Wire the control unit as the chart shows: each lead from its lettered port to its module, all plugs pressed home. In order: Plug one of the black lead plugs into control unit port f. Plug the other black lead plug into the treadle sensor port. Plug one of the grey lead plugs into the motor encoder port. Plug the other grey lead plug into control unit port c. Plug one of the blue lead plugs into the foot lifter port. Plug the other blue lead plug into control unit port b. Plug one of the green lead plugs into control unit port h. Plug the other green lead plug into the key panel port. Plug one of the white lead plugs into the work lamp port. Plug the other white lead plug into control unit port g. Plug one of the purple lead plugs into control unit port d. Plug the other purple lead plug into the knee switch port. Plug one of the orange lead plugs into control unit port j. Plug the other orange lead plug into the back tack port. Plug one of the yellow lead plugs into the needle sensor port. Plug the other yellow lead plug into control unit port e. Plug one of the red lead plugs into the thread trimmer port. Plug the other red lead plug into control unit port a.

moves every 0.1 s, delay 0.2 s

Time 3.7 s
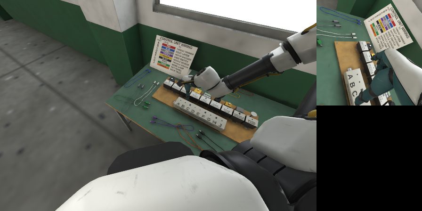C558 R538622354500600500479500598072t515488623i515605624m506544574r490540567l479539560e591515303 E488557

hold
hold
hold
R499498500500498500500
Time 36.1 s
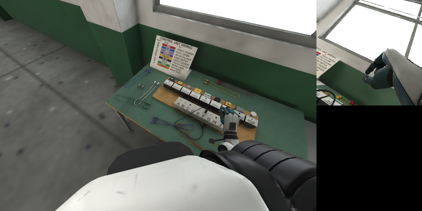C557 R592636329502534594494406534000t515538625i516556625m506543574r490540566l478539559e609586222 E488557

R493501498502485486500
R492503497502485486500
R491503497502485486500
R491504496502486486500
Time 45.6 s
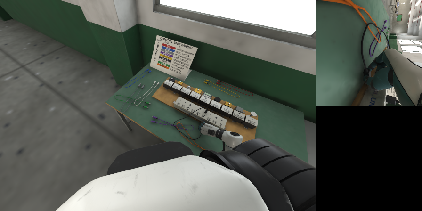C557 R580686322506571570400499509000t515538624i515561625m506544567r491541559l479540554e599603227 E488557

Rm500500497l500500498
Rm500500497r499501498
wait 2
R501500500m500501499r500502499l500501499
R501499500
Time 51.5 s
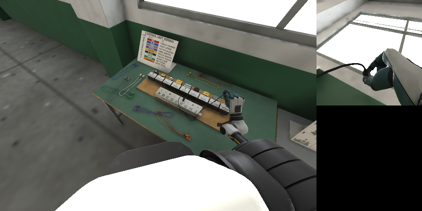C557 R603627354492514599491401513001t515536624i516560625m506545562r490543556l478542551e601601239 E488557

hold
hold
hold
hold
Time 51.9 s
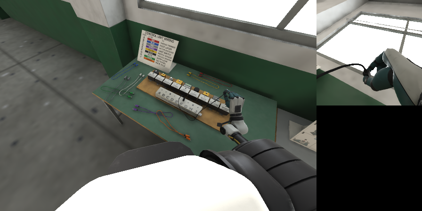C557 R604627354492514599491401513001t515536624i516560625m506545562r490543556l478542551e603601238 E488557

hold
hold
hold
hold
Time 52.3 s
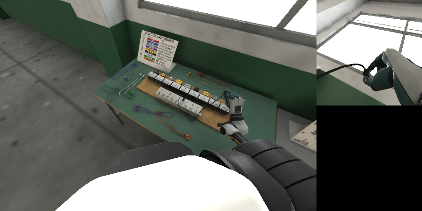C557 R604627354492513599491401513001t515536624i516560625m506545562r490543556l478542551e602601238 E488557

hold
hold
hold
hold
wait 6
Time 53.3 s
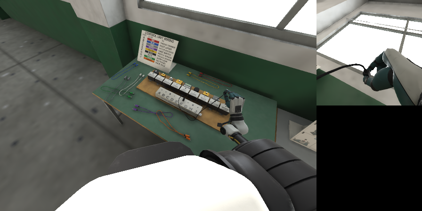C557 R604627354492514599491401513001t514536624i516560625m506545562r490543556l478542551e603601238 E488557

hold
R499499502501503503500
R500501503502505506500
R500502505502508509500
R501504506502510511500
R500505506503512513500
R499507506503512514500
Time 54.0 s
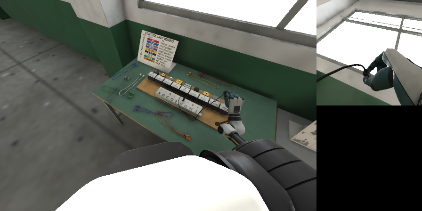C557 R604628355499511599501401511001t514536624i516560625m506545562r490543556l478542551e598606238 E488557

R498509507503512514500
R498510507502512515500
R497512506501512516500
R496513506501511516500t503511497i502489497
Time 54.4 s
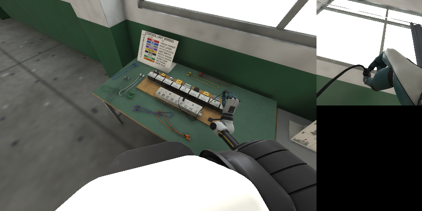C557 R605631358514507599522402504001t514536624i516560625m506545562r490543556l478542551e589614241 E488557

R496515505501511516500t503510497i502490497
R497515505500512515500t503511497i502489497
R497516504499512516500t502510497i501491497
R497517504499512516500
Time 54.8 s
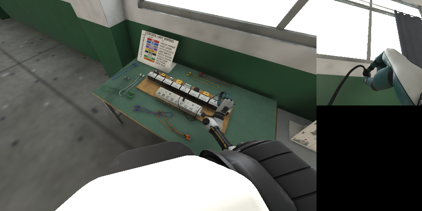C557 R605637360527510596543410497002t515536624i516560625m506545562r490543556l478542551e581620244 E488557

R498517502499511515500t502511496i501489496
R499516502499512515500t502510497i501491497
R500514501499512515500
R501513501500513515500
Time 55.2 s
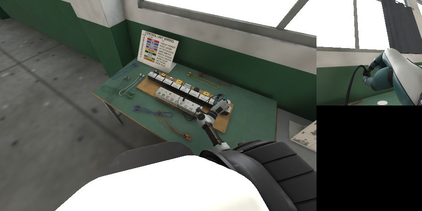C557 R605645361539518590560421490002t515536624i516560625m506545562r490543556l478542551e575623248 E488557

R502511501500512515500
R502510501499513515500t502512496i502490497
R503507501499513515500t502514495i502488496
R503505501500513515500t502516495i502486495
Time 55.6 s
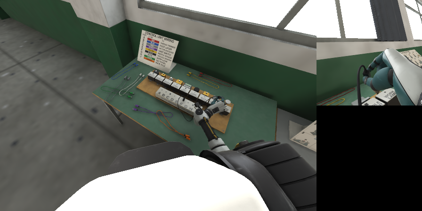C557 R606651361550528582573435478002t515536624i516560625m506545562r490543556l478542551e571624253 E488557

R503502502500513515500t502514496i502488496
R502501502499512515500t502511497i502490497
R501498503499512515500
R500497504499512515500t502510497i501491497
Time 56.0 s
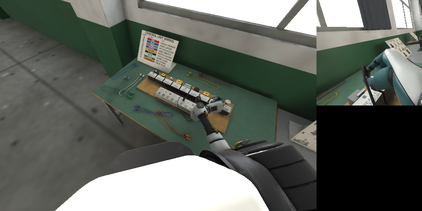C557 R608654361557539572580451464001t515536624i516560625m506545562r490543556l478542551e571623260 E488557

R498497504499512516500t502512496i501488496
R497498504499511516500t502515495i501486495
R495498504498510516500t502512496i502488496
R494499504498509516500t502515495i502487496
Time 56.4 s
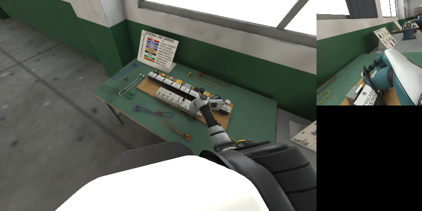C557 R608655362558552562581469451001t515536624i516560625m506545562r490543556l478542551e573621267 E488557

R493504503498508515500t502517494i503484494
R493510502498507512500t502519493i503482493
R495514501498504508500t502517494i503484494
R496515500499502504500t501510497i501490497
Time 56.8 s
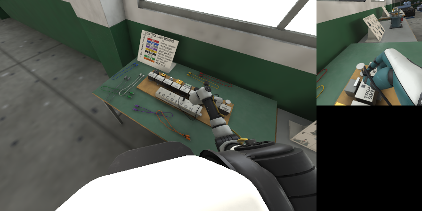C557 R605657363552566554579486441001t515536624i516560625m506545562r490543556l478542551e574618274 E488557

R498510499
hold
hold
R499498499
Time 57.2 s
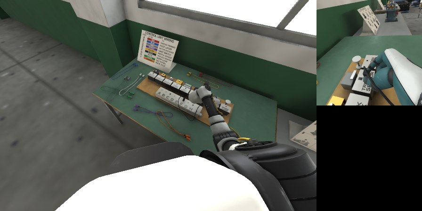C558 R605662363551569552579488439001t514536624i516560625m506545562r490543556l478542551e572618275 E488557

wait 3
R500498499
hold
hold
R499498499
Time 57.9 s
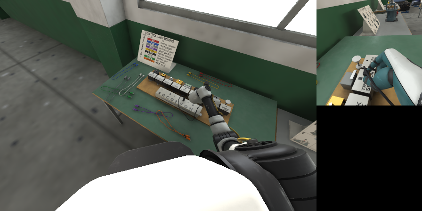C558 R605662363551569552579488440001t514536624i516560625m506545562r490543556l478542551e572618275 E488557

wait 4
R504499503501500502500
R509500507502500503500
R512501510503501504500
R512502510503501504500
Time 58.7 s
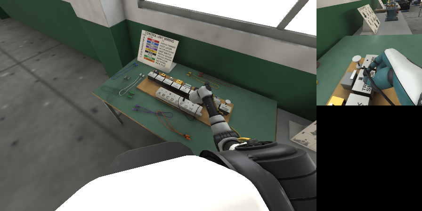C557 R607662364549569553579490439001t514536624i516560625m506545562r490543556l478542551e574617276 E488557

R510503508502501504500
R507502506501500503500
R504502504501500502500
R502502502
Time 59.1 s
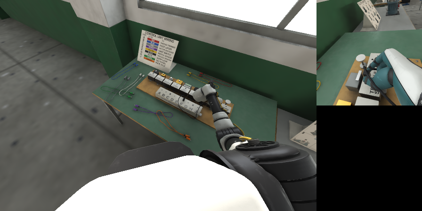C558 R611664368546570554578496438001t514536624i516560625m506545562r490543556l478542551e575615280 E488557

R500502500
R499502499
R499501499
R499501499
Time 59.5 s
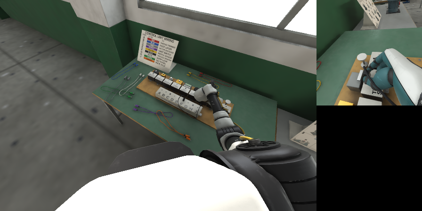C558 R611666369546570555579497438001t514536624i516560625m506545562r490543556l478542551e575615280 E488557

hold
R499500499
hold
hold
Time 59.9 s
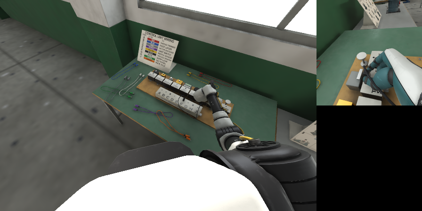C558 R611666369546570555579497438001t514536624i516560625m506545562r490543556l478542551e575615280 E488557

hold
hold
hold
R499501500
R499503500
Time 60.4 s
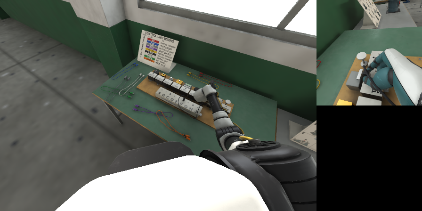C558 R612667369546570555579497438001t515536624i516560625m506545562r490543556l478542551e575615281 E488557

R499504500t502512496i502488496
R499504499t501515495i502486495
Rt501517494i502484494
Rt502519493i503482493
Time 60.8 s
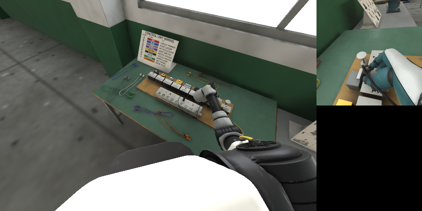C557 R612668369546570555579497438001t515536624i516560625m506545562r490543556l478542551e575615281 E488557

R499502500t502521492i503480492
Rt503523491i504478491
R499502499
hold
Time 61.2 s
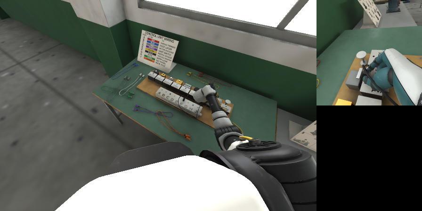C557 R612668369546570555579497438000t515537624i516560625m506545562r490543556l478542551e574615281 E488557

hold
hold
R500500499t501520492i501480492m500500501r500499501l500499501
R500499499t500509496i500489496m500499505r500498503
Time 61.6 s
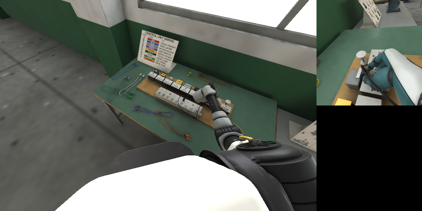C557 R612668369546570555579497438000t516537624i518560625m506545562r490543556l478542551e574615281 E488557

Rt499496499i499501499m500499509r500499505l501497505
R499499499t499492500i498506500m500500507r500498506l501498508
Rt499492500m500500503r500499504
R499496500t500494501i498505501m500500502
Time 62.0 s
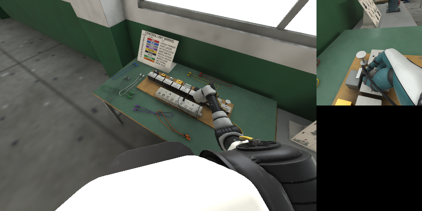C558 R611668369546570555579497438007t515531624i516563625m507544570r490541562l479539557e574615281 E488557

R499491500500500499500t500498500i499501500m500500502r500500502
R500486500499500498500
R500483501m500500502r500500502
R500483501499500498500r500500502
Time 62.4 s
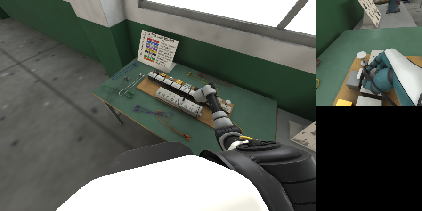C558 R612665369547570554579495438012t515528624i515565625m507544572r490541564l478539559e575615281 E488557

R500489501
R499495499m500500501
hold
R499498499t500500501
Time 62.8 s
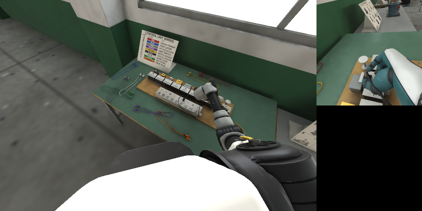C558 R612662369548570554578494438011t515528624i515565625m507544574r490541566l479539559e575614281 E488557

hold
R499499499t500504500i500496500
R499501496t500506500
R499502495t500506500i500495500
Rt500505500i500495500
Rt500500499i500495500
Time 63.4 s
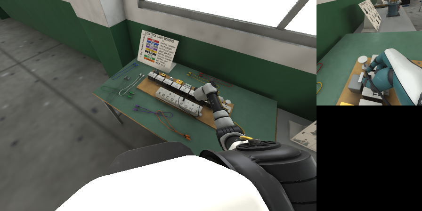C558 R612663368548570554578494438004t515533625i515561625m507544574r490541566l479539559e576615280 E488557

Ri501495500
Ri501495500
R499502500t500503500i500497499
R499504500t501508498i501494497m500500498r500500498l500500499
